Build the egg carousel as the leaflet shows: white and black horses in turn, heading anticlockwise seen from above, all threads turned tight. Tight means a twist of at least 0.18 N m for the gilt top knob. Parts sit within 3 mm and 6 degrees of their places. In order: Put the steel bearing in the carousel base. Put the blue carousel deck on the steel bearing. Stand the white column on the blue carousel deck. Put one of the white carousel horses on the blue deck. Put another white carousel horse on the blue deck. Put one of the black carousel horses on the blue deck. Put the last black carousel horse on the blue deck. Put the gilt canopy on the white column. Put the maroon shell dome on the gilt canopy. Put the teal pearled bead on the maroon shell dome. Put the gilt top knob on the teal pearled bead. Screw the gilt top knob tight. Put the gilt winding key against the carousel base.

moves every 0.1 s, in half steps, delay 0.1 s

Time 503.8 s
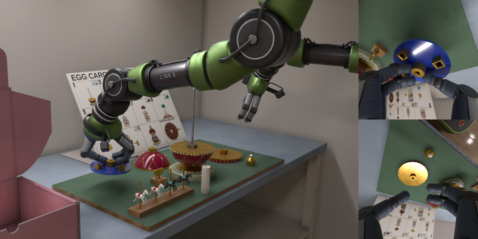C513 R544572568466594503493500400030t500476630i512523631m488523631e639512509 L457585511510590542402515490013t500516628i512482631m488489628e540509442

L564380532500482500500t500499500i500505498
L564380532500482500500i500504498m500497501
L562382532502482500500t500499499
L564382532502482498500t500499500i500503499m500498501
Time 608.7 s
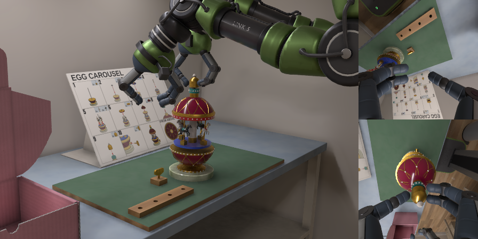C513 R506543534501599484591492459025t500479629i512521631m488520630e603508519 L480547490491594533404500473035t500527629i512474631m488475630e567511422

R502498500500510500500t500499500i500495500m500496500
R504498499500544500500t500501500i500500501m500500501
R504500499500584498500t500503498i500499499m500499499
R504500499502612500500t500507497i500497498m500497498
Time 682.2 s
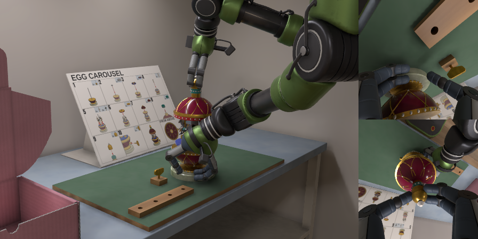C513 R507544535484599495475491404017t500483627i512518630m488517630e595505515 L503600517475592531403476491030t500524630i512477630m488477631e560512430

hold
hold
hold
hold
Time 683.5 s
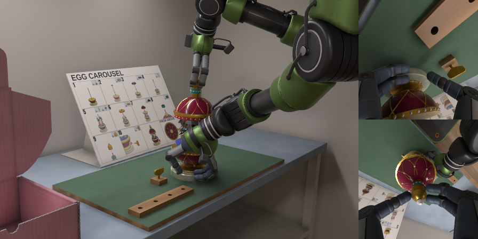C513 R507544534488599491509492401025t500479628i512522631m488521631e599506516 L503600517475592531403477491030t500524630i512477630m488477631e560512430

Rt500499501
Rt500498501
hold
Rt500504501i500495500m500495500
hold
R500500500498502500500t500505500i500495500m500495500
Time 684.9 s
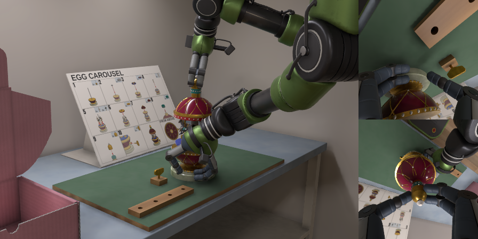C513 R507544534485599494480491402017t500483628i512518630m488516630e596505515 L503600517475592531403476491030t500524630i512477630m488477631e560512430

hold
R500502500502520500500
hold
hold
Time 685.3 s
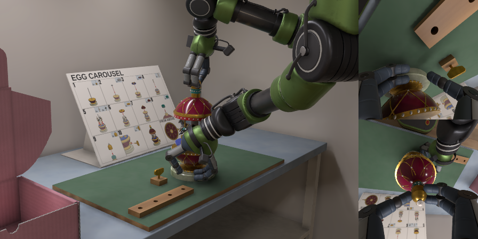C513 R507544535484599498462492408017t500483628i512518630m488516630e593504515 L503600517475592531403476491030t500524630i512477630m488477631e560512430

hold
R500502500500498500500t500513493i500488495m500490495
R500500500500494500500t500505498i500496499m500496499
R500500500500472500500t500499500i500501500m500501500
R500498500502446500500t500498500i500502500m500502500
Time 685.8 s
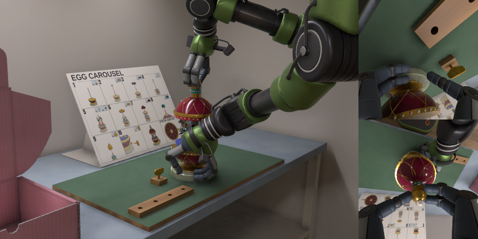C513 R507544535484599497465491407018t500482629i512518631m488516631e593504515 L503600517475592531403476491030t500524630i512477630m488477631e560512430

R500498500502426500500t500497500i500504500m500503500
R500498500502424500500m500503500
R500498500500444502500
hold
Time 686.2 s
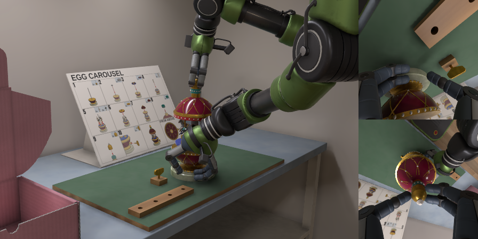C513 R507543534487599491507492401025t500479629i512522631m488520631e599506516 L503600517475592531403477491030t500524630i512477630m488477631e560512430

Rt500499500m500502500
R502498502500498500500
Rt500499501
hold
R500500500
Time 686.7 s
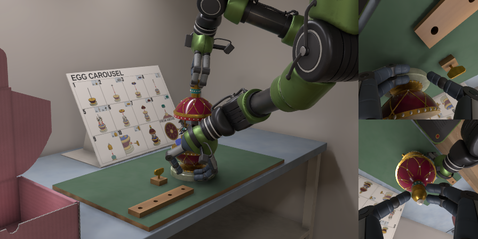C513 R507543534487599490512492401027t500477630i512522631m488522631e600506516 L503600517475592531403477491030t500524630i512477630m488477631e560512430

Rt500505500i500495500m500495500
R500500500500502500500
Rt500505500i500495500m500495500
R502500500500504500500t500499500i500500499m500495500
Rt500507496i500495497m500495497
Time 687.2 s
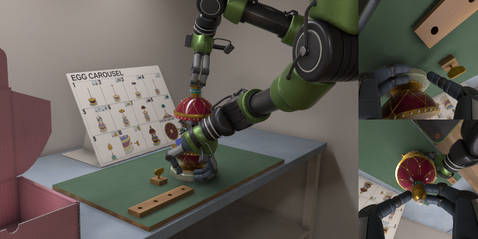C513 R507543534487599490511492401020t500481630i512519631m488518631e599506516 L503600517475592531403477491030t500524630i512477630m488477631e560512430

R502504500500504500500t500514491i500490494m500491494
R502506500500516500500t500517489i500488494m500489493
R502504500500540500500t500512493i500490496m500492496
R502502500500562500500t500512493i500488495m500492496
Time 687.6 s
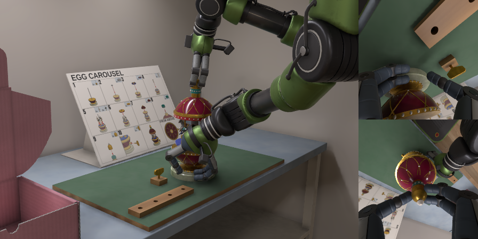C513 R507544534486599491501492400017t500483628i512519630m488516630e598506516 L503600517475592531403477491030t500524630i512477630m488477631e560512430

R504502499500576500500t500514492i500487494m500490495
R504502497502566500500t500516491i500485493m500490495
R504500497502542500500t500516490i500484492m500490494
Rm500491495
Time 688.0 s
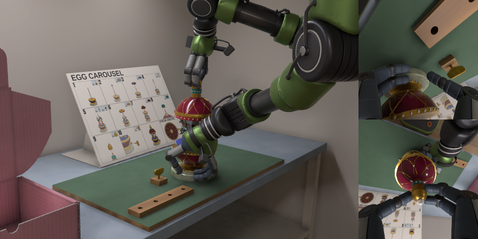C513 R507544535485599497465492407016t500483628i512519631m488514629e594504515 L503600517475592531403477491030t500524630i512477630m488477631e560512430

hold
hold
hold
hold
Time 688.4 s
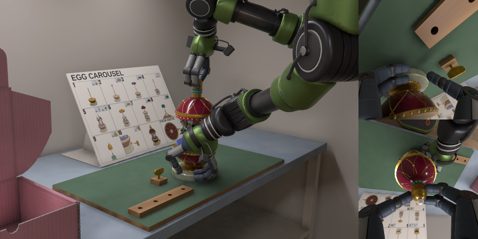C513 R507544535485599498463492408016t500483627i512519631m488513629e593504515 L503600517475592531403477491030t500524630i512477630m488477631e560512430

Rt500511493i500488494m500495497 L503500491
Rt500503498i500496498m500498499 L504484485
Rt500499500i500501500m500501500 L508468462
R501496496t500498500i500502500m500502500 L514450441m500489503
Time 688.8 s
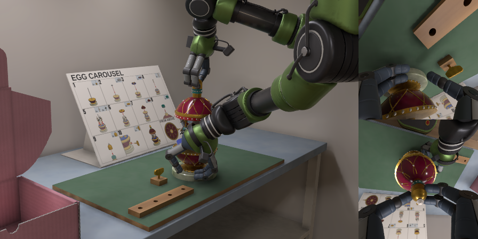C513 R507544535485599498463492408017t500482628i512519630m488513629e593504515 L503598515475592530403476491035t500524630i512477630m488467637e561512427

R501480496t500497500i500504500m500504500 L516430428m500502498
R501462496t500496500i500505500m500506500 L512412427m500511494
R497442494501494496500t500492501i500505500m500510501 L492402430502498498500m500511495
R490434491504484489500m500509501 L470400432501498496500m500508496
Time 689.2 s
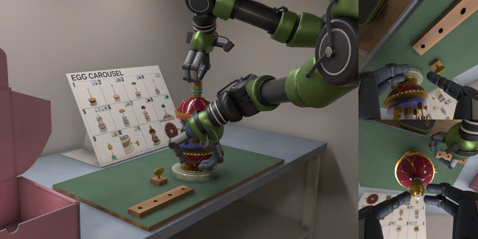C513 R507539534485599498463492407028t500477628i512524631m488519629e592504515 L505584503474592530403476491032t500524630i512477630m488473633e567510412

R479442483508466478500t500496501 L448400432501496494500m500504498
R467456475511452470500t500499501m500503501 L436404432501494494500
R462466468512442463500 L429404431503494493500
R462470466514438461500 L429406429503494493500
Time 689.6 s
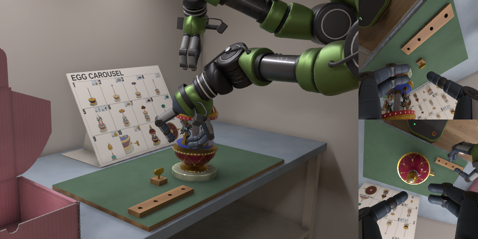C513 R502531531501600502486502401036t500473629i512526631m488525630e582499513 L495567491478593530403481488030t500524630i512477630m488476631e575508408

R461472464514436461500 L429406427501494496500
R461472464516436461500 L429406427501494496500
R461472464514436461500 L429404427501494494500
R464472466514436461500 L433404426501494494500
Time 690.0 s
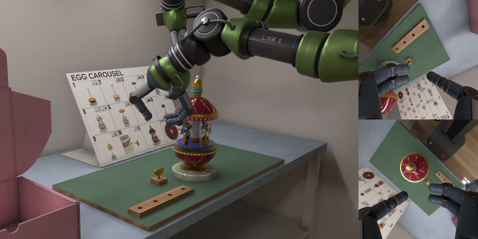C513 R495526525522597515526509404036t500473629i512526631m488525631e572491508 L482551479481593531402485484030t500524630i512477630m488477631e580509414

R464472466514436461500 L438404423501494494500
R464474466514438463500 L448404418501494494500
R466474465514440465500 L461402411501494492500
R468476469513444467500 L472402407501494492500
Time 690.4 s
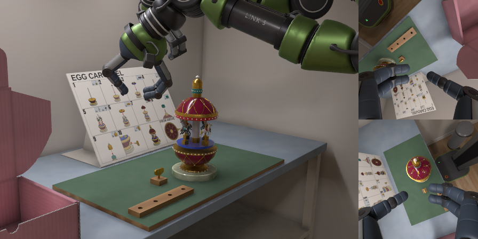C513 R489521519535588533561506421036t500473629i512526631m488525631e565484502 L472535465484594531402489481030t500524630i512477630m488477631e576510422

R476480476510456474500 L488404403501494492500
R485486482507468481500 L497406401501494492500
R494492491504482489500 L507408397501494492500
R499496496 L513408396501494494500
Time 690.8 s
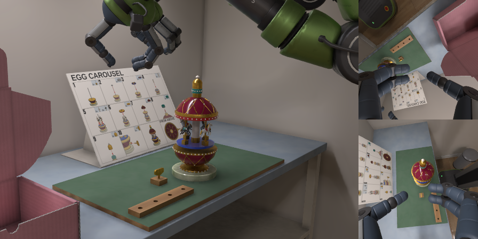C513 R485519516538581545577500436036t500473629i512526631m488525631e562481498 L470519448487594532403495477030t500524630i512477630m488477631e569511427

L516412400501494494500
L517418406501494494500
L513434423501494494500
L511452443501496494500
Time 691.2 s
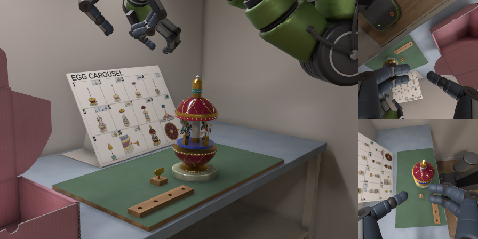C513 R485518516537581546578500437036t500473629i512526631m488525631e562480498 L472505432489594533404498473030t500524630i512477630m488477631e558512427

L507472468
L506486485
hold
hold
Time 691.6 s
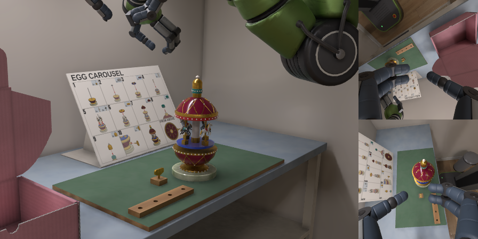C513 R485518516537581546578500437036t500473629i512526631m488525631e562481498 L473502427491594533404500473030t500524630i512477630m488477631e554512426

hold
hold
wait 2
R504498499 L505498503
hold
